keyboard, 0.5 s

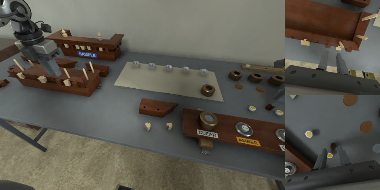R 547 370 326, 0 100 4, 62 -3 79, 33. L -348 280 396, 0 100 2, 97 0 -24, 24. Base. Head 12 46. Camera 1227, 0 72 69, 100 0 0

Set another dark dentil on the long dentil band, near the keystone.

R> d2 f8 k2 e33 j1 L> d97 f4 s40 e11 z11
